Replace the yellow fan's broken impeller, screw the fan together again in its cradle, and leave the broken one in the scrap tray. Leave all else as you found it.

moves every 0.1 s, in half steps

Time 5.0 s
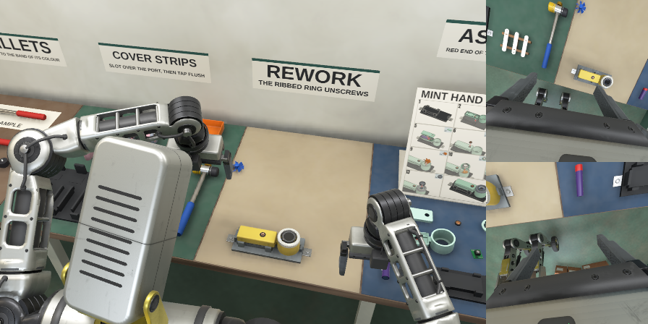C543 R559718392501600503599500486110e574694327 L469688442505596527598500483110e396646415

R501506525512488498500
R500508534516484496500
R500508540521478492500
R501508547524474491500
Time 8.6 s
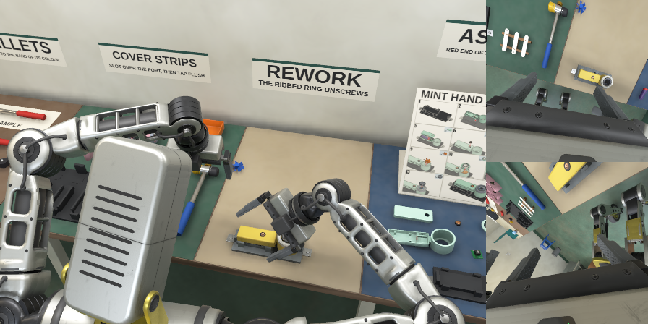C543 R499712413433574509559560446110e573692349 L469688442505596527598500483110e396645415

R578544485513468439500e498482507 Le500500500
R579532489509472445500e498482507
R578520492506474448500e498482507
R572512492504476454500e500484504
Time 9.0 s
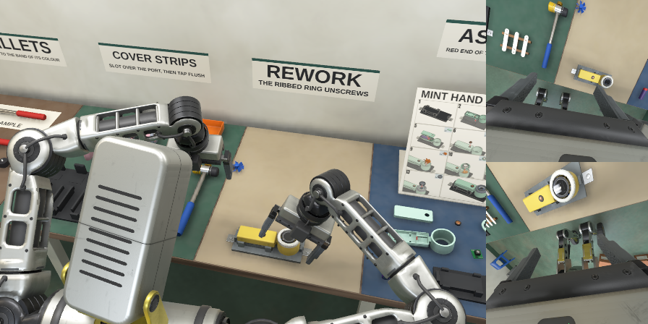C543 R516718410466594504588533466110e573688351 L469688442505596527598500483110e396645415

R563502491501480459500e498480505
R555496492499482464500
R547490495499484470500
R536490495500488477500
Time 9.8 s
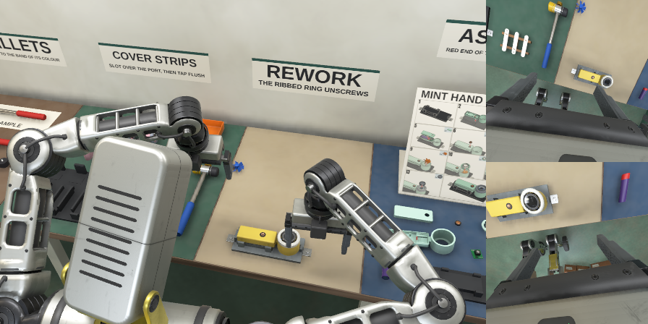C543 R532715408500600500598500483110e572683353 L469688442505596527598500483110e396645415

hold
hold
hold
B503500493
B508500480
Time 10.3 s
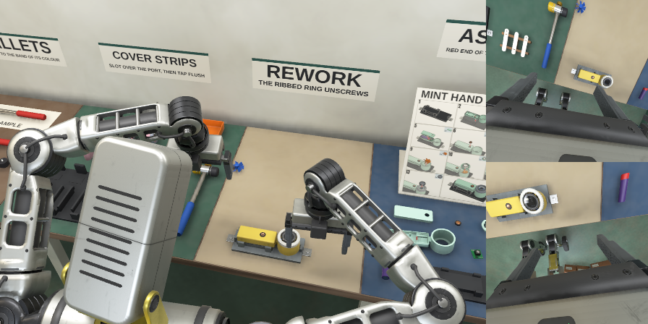C543 R532715408500600500598500482110e572683352 L470688442505596527598500482110e397645416

B513500465
R502502499 B518499452
L502500499 B523499442
R502500499 B526498434
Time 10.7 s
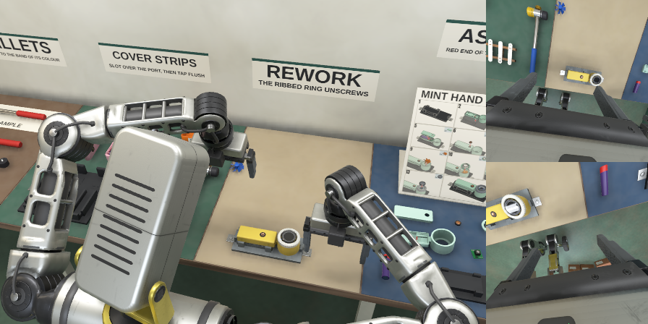C543 R541715403500600500596500471110e575683342 L483688444508596526596500471110e410645428

R502500499 B528498429
L502500499 B528498427
B527498429
B525498435
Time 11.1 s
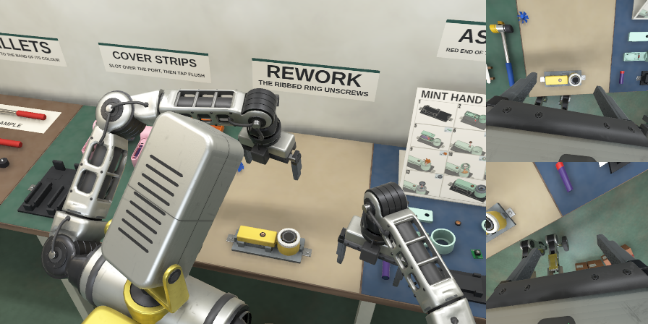C543 R559716391500600500586500449110e577683324 L512688444514596524586500449110e435645445

B522499443
B517500455
B512500468
R498500501 B506500483
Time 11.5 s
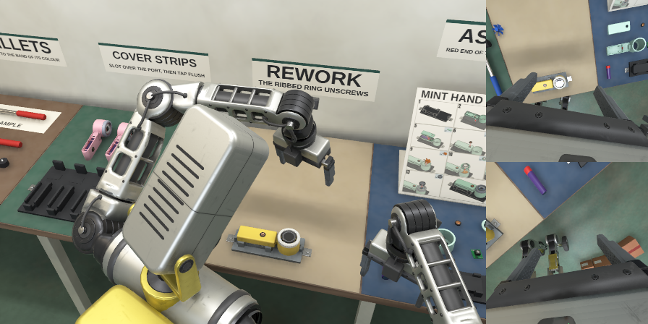C543 R567716381500600500578500437110e576683313 L529688441517596521578500438110e452645452

R499500503 L498500501
L496500501
hold
hold
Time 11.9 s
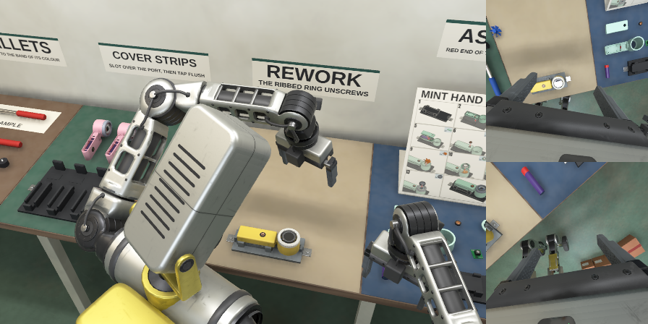C543 R567716381500600500577500437110e576683313 L530688441517596521578500437110e453645453

hold
R507508525500492500460 L494524496500516506460
R514518554500482500460 L488552492499534513500
R523530583500472500460 L483578489496552519500
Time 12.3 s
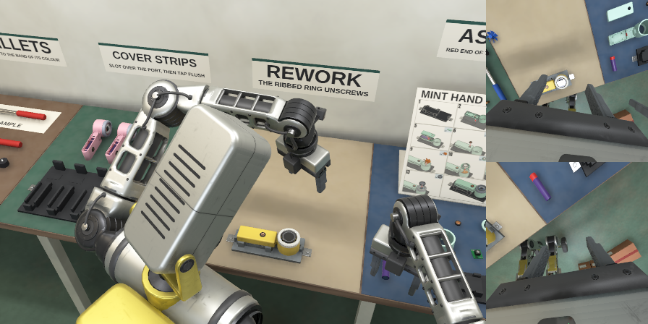C543 R570718389500600500583500444069e577683318 L528696440515597518566504425070e453648455

R528536603500464500478 L479592484495562521500
R530538613500462500500 L478600481493568520500
R529538611500462500500 L478600483492568518500e507554529
R523530588501470497500 L476598483492568518500e507554525
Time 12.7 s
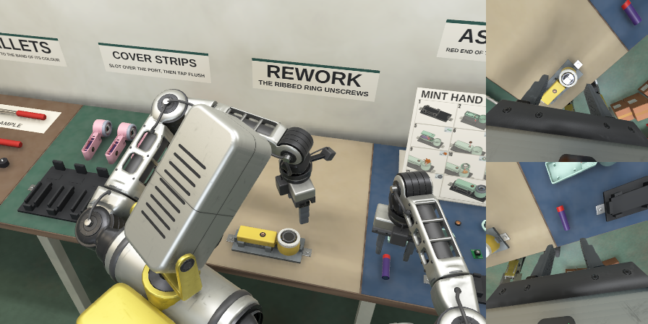C543 R576726412499600499595501468050e579684339 L523717436507599508520506402070e454659462

R516522560501478497500 L478594483491566516500e509556522
R510512531502488499500 L481578484490556512500e505552519
L486558490492540507500e504536511
L493530494495522504500
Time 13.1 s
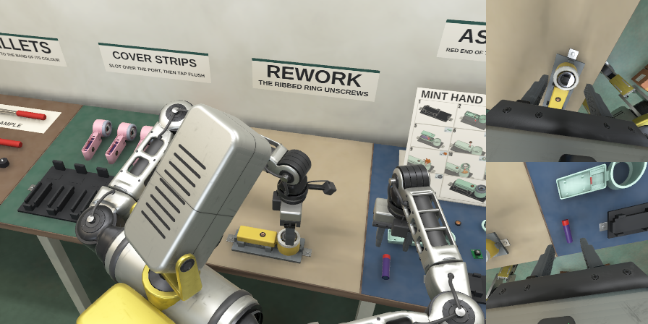C543 R578728418500600500597500476050e579685346 L520732433500600500483500401070e456670466

R500498500
L500500500500500500500
hold
L498502501
L497514503
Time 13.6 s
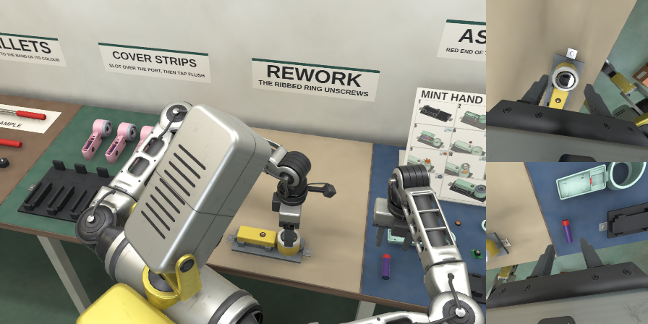C543 R578728418500600500597500475050e579685346 L520733433500600500482500402070e456671466

L495528504
L497534503
L499530503
L500518500
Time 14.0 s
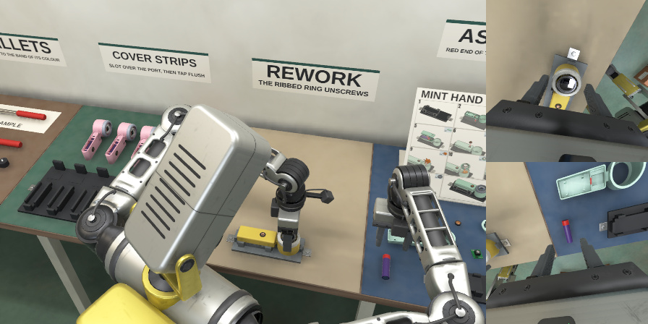C543 R578728418500600500597500475050e579685346 L519739434500600500482500402070e456674467

L500506500500502500500
L500500500
hold
L500500500500500500479
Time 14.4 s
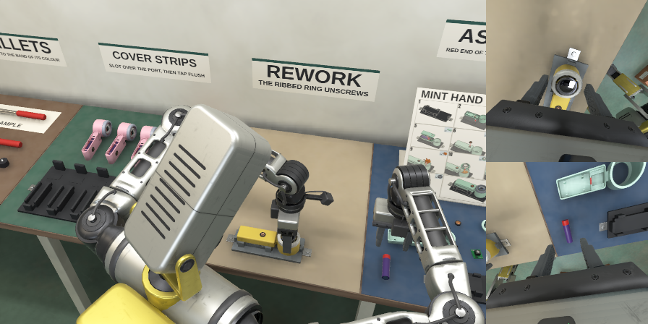C543 R578728418500600500597500475050e579685346 L519740434500600500481500402070e456674467

hold
hold
hold
L500500500500494500500
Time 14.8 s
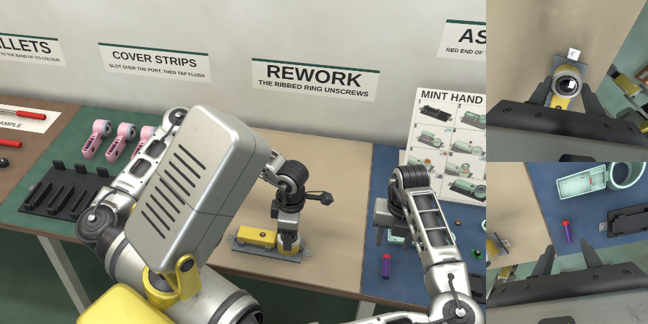C543 R578728418500600500597500475050e579685346 L519740434500600500481500402056e456674467

L500500500500474500490
L500500500500446500500
L499500498500420500500
L499500498500402500500e499484496
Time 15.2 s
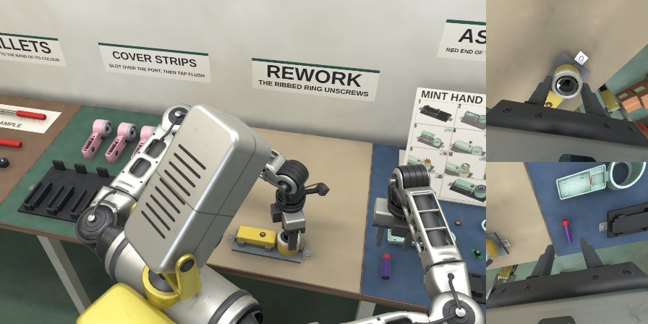C543 R578728418500600500597500475050e579685346 L519740434500600500525500403056e456673467

L499500498500396500500
L500500500500394500500
L500500500500394500500e500482494
L500500500500396500500
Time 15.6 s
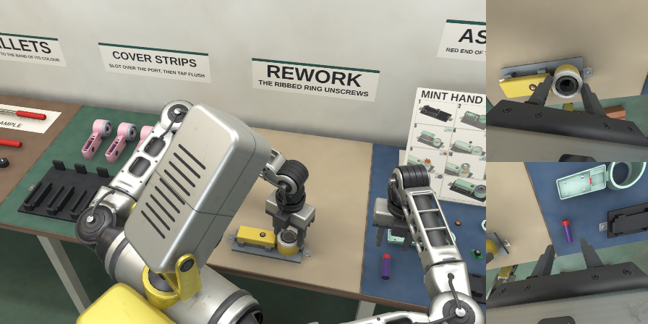C543 R578728418500600500597500475050e579685346 L519740434500600500586500450056e456670466

L500500500500396500500
L500500500500394500500e503480490
L500500500500394500500
L500500500500396500500
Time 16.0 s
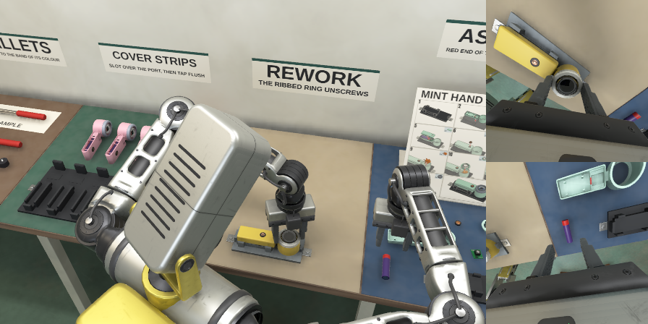C543 R578728418500600500597500475050e579685346 L519740434500600500597500525056e456666464

L500500500500396500500e503476486
L500500500501396502500
L500500500500394500500
L500500500500394500500
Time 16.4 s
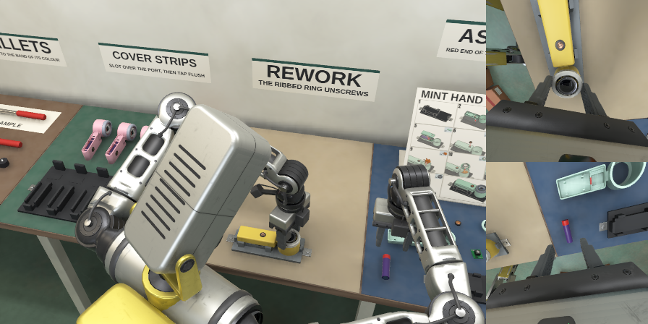C543 R578728418500600500597500475050e579685346 L519740434500600500551500586056e457661461

L500500500500396500500e504472481
L500500500500396500500
L500500500500394500500
L500500500500394500500
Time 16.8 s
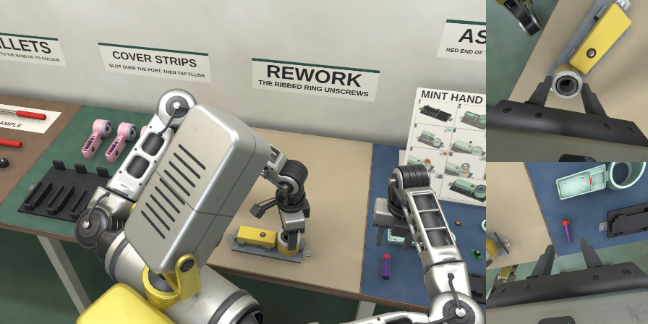C543 R578728418500600500597500475050e579685346 L519740434500600500485500599056e457655457

L500500500500396500500
L500500500500396500500e506472472
L500500500500396500500
L500500500500396500500
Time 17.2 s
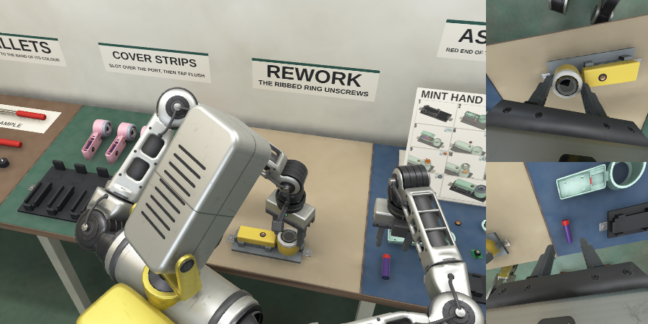C543 R578728418500600500597500475050e579685346 L519740434500600500415500552056e459649452

L500500500500394500500
L500500500500394500500
L500500500500396500500
L500500500500398500500
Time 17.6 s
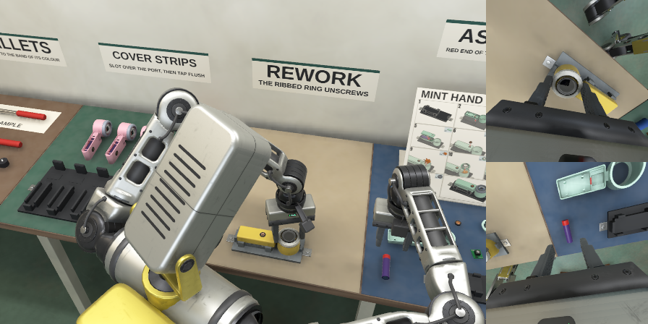C543 R578728418500600500597500475050e579685346 L519740434500600500403500477056e460644445

L500500500500412500500e506488481
L500500500500434500500
L500500500500462500500
hold
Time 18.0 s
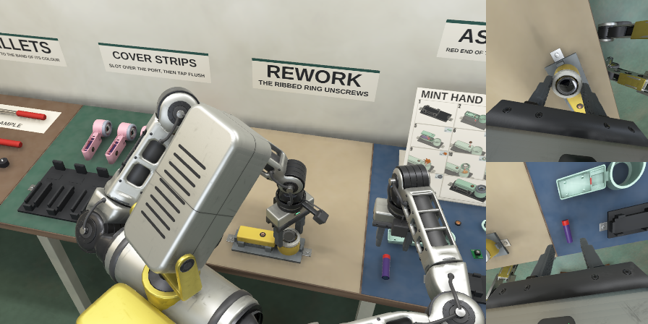C543 R578728418500600500597500475050e579685346 L519740434500600500421500439056e461642441

hold
L500500500500500500510
L500500500500500500509
hold
hold
